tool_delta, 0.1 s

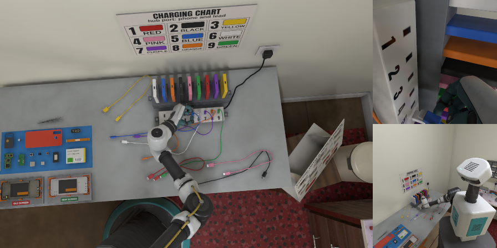R 22 1199 248, 84 54 9, -11 1 99, 4, tips 18 33 106, 18 60 109, 7 45 64, -10 43 57, -22 42 52. Base. Camera 2091, -1 99 17, 100 1 0

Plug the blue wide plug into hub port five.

R501501500500501500496t500504498i501494497m500500502r500499501l501499501 B500500500
